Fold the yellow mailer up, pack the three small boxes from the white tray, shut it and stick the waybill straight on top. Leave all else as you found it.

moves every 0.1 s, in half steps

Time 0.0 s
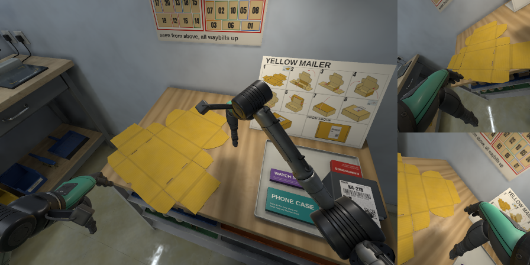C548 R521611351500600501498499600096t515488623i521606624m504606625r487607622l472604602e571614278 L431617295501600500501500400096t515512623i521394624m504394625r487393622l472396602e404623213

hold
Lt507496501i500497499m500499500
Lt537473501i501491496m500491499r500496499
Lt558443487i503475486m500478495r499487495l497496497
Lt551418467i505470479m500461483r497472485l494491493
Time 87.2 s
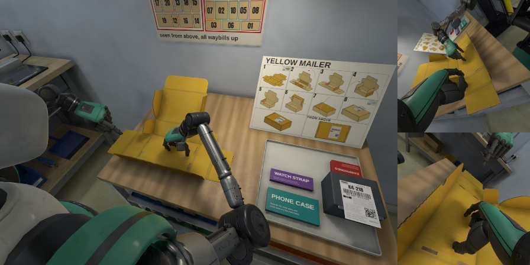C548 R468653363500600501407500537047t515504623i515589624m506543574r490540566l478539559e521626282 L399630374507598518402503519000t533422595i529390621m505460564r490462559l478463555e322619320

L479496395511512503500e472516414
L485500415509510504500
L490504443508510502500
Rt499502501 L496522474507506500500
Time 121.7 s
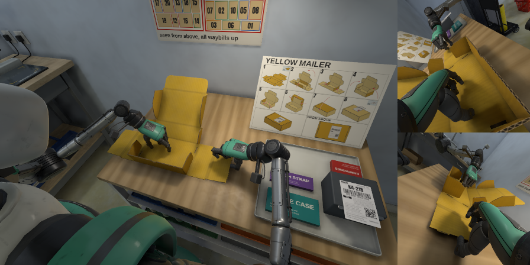C548 R514653347470594518419465548031t516515608i516577607m506544574r490540566l478539560e530626251 L450654367501600500404501528045t514494623i515412624m506456574r490460566l479461559e358629338

R490474506510500520500t500505497
R486474508507500515500
R479474511t500505498 Li501499500
R472474512500500500500
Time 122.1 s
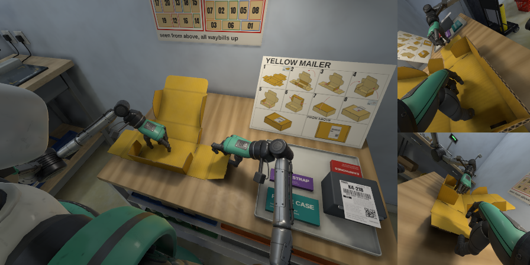C548 R513646348463590522422457546028t516518606i516577607m506544574r490540566l478539560e530627251 L450654367501600501404501528045t514494624i515412624m506456574r490460566l479461559e358629338

R463476516495500492500
R458482519490500485500t500502499 Li501498500
R452488521487500482500t500500499
R458498519488500484500t500499500
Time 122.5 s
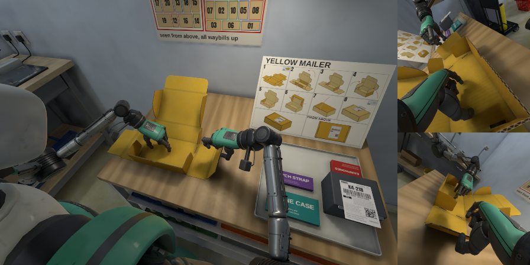C548 R506641350474595516418470548024t516521605i516577607m506544574r490540566l478539560e532624254 L450654367500600501404500528045t514493624i515410624m506456574r490460566l479461559e358629338

R491510508495500496500t501497501
R530522495501500506500t501496501
R552536489501500506500t500495502 Lt500494500
R551548487500498500500
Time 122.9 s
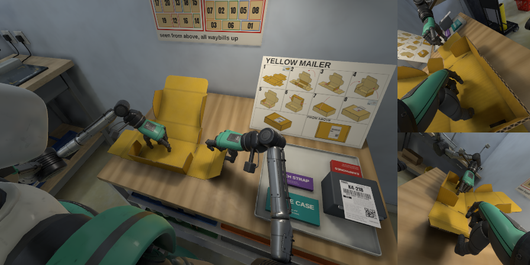C548 R511645348474595515418470549028t516517607i516577607m506544574r490540566l478539560e532624253 L450654367500600501404500528045t514493624i515410624m506456574r490460566l479461559e358629338

R532560492496496493500t500497501 Lt500494500i501500501
R514564496494492490500t500499500
R495548503496488493500t500501500 Lt500495500
R484524508499486498500 Li501501501
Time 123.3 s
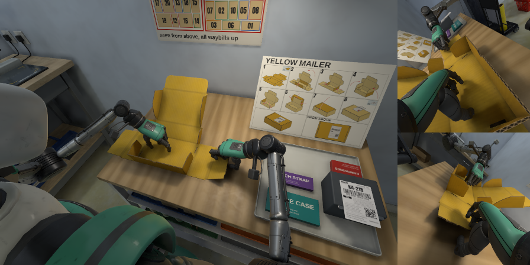C548 R513656347478597511414475544029t516516607i516577607m506544574r490540566l478539560e531625254 L450654367501600500404500528045t514493623i515410624m506456574r490460566l479461559e358629338

R473506510501486506500
R471494511505486511500
R476478510506488513500
R479462511505490511500 Lt500494500
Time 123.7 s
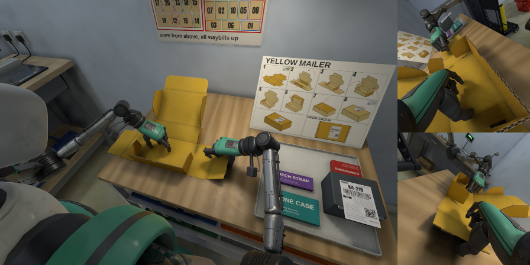C548 R507652349470595512412468534029t516517607i516577607m506544574r490540566l478539560e530626257 L450654367501600500404501528045t514493623i515411624m506456574r490460566l479461559e358629338

R478448509500494504500
R472438508497498495500t500501499
R463434509495500489500t500504499i500497499m500500499l501500499 Li501500500
R451434512495500489500t501507498i501494498m500500497r500500497l501500497 Lt500493500
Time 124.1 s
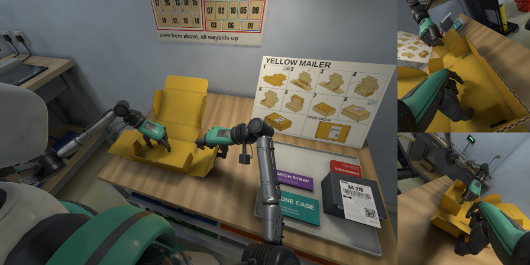C548 R500639350474596510410472533027t516518607i516576607m506544574r490540566l479539559e531624261 L450654367501600500404501528045t515493623i515411624m506456574r490460566l479461559e358629338

R440438516495500492500t501512497i502489497
R432446519m500500497r500500497l501500497
R427460519501502502500t501511498i501492498m500500497r500500497l501500497
R432474516501500506500m500500497r500500497 Lt500493501
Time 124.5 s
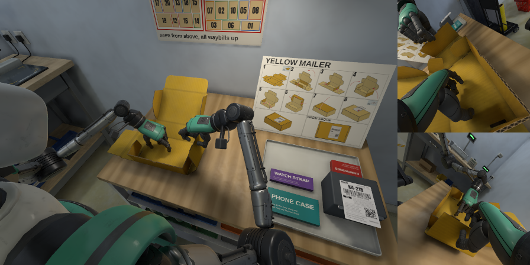C548 R486628353476597509410474534010t517529604i518565604m506544570r490540562l479539555e530623269 L450654367501600500404501528045t515493623i515410624m506456574r490460566l479461559e358629338

R452486513501500506500t501494502i499506503m500500504r500500502l500500503
R473496510t500490503l499501504
R491500508t500488503r500500503
R499504506t499493502r500500502l500500502 Li500501501
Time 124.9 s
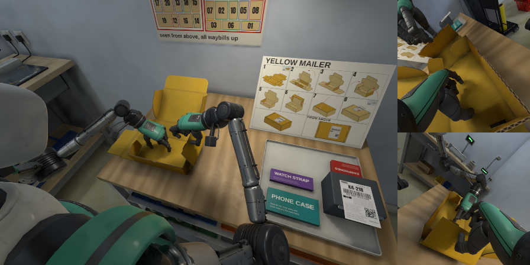C548 R481627354474596510410472534022t517520607i517572607m506544574r490540564l478540559e528624271 L450654367500600501404500528045t514493624i515410624m506456574r490460566l479461559e358629338

Rr500500502
hold
Rt500501500
Rt500500499i500502501
R513506499499500503500
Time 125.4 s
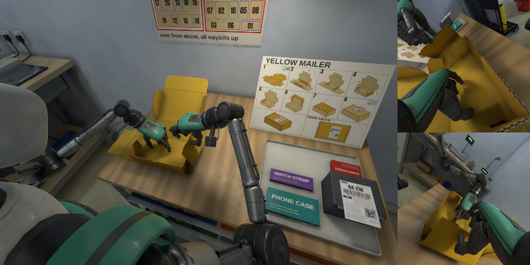C548 R481627354474596510410472534025t516518607i517573608m506544574r490540566l479539560e528624271 L450654367501600500404500528045t514493624i515411624m506456574r490460566l479461559e358629338

R535510492503500508500
R556512484505500511500
R567510479504500514500t501499500i499502499
R578498475506500517500t499493504i498507503 L500520500
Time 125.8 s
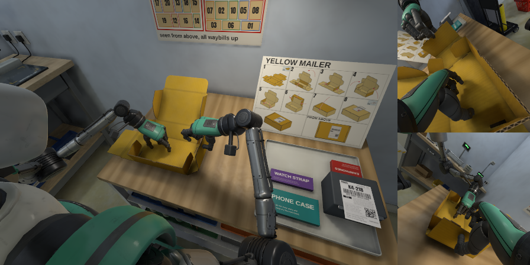C548 R492628350465593513413463533026t517517606i516575608m506544574r490540566l479539560e530625264 L450654367501600500404500528045t514493624i515411624m506456574r490460566l479461559e358629338

R592486471507500522500t498486512i498512511 L500504500i501501500
R601484465505498520500t498485516i499515517 L500478500t500494500
R602492463505498516500t499485513i500517513 L500446500t499496500i501501501
R598502458505500511500t501487507i501515506 L494414499500498500500t500511501i500493501
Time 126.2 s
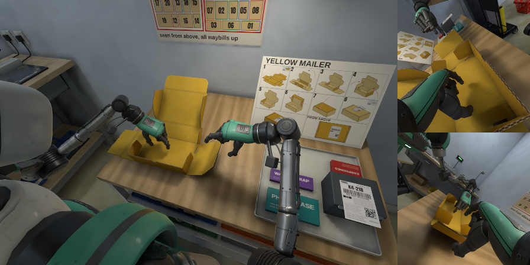C548 R512626343453587518419450530056t515499623i515596625m506544574r490540566l479539560e533624256 L450646367500600500404500528039t514488624i516411625m506456574r490460566l479461559e359627340

R596508454503500508500t501487501i501512500e516480473 L489398497500496500500t501519501i500487501
R572508465501498506500t500492499i500508498e514482482 L480398498500494500500t502522499i500485499
R534506483t500495499 L473412498500492500500t501515498
R508504497 L468442501496486500500
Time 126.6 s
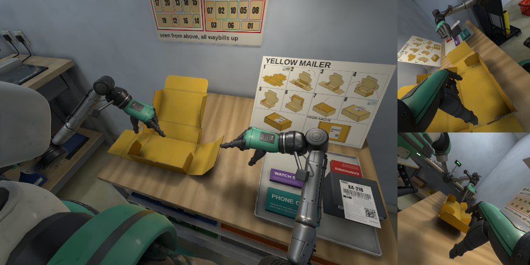C548 R524627337450584519421446529070t515488623i515603625m506544574r490540566l479539560e535621252 L445627366500600500403500523071t515511623i516395624m506456574r490460566l479461559e359622345

Rt500499500 L465474505490478499500
Ri500503499 L464494511486472500500
L461500517485468498500
L461500524485468498500
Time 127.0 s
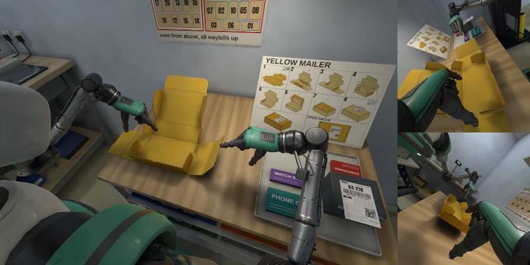C548 R524627337450585518420447529071t515488623i515605624m506544574r490540566l479539560e535621252 L437625369502600490400502502072t515512623i516395624m506456574r490460566l479461559e353621343

L458502531485468498500
L455500537486468500500
L453502541486468500500
L450500548486470500500
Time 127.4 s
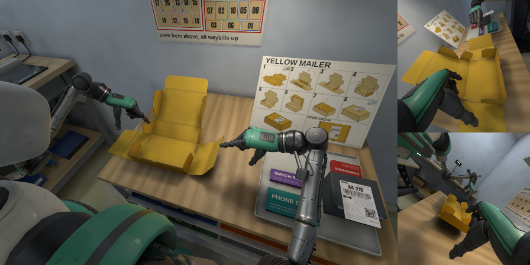C548 R524627337450585518420447529071t515488623i515605624m506544574r490540566l479539560e535621253 L428625377506598480402502479072t515512623i516395624m506456574r490460566l479461559e346621340

L447502552485470498500
L445500555486468497500
L443500559487468498500
L455500545490476499500
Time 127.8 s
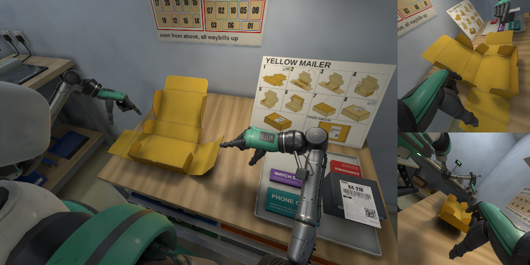C548 R524627337450585518420447529071t515488623i515605624m506544574r490540566l479539560e535621253 L417625389513595473409500458072t515512623i516395624m506456574r490460566l479461559e341620339

L479500520
hold
L500500500501500502500
L500500500
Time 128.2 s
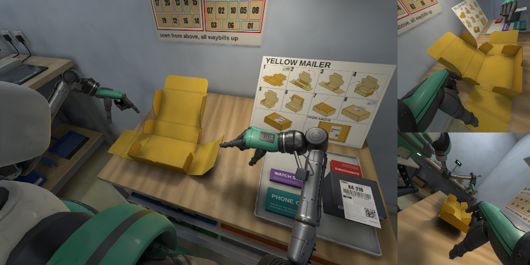C548 R524627337450585518420447529071t515488623i515605624m506544574r490540566l479539560e535621253 L416625390514595472411500455072t515512623i516395624m506456574r490460566l479461559e340619339

hold
hold
R500498496
hold
hold
